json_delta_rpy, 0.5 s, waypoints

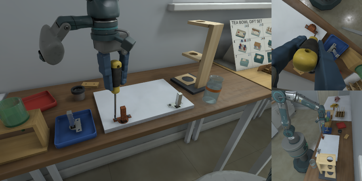R 453 82 158, 0 0 -100, -15 99 0, 27. Base. Camera 88 210 378, 73 -43 -53, -50 -86 1

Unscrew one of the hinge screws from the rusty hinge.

{"arm": {"position": {"x": 3.4, "y": -4.6, "z": 0.3}, "rotation": {"roll": 0.2, "pitch": -0.5, "yaw": -64.5}, "grip": 0.21}, "base": {"forward": 0.1, "left": -0.2, "turn_left": 0.0}}
